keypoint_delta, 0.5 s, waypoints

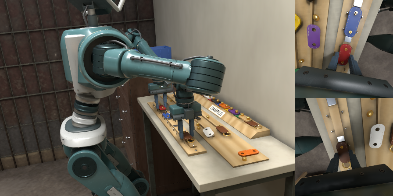R 112 444 925, 0 100 0, 97 0 23, 31. L 33 441 1276, 1 100 -1, -97 0 -24, 31. Base. Camera 1283, -3 29 96, 100 9 0

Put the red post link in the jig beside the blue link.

R504510495530500509470500495 L500512498530500507470500493 B500500500
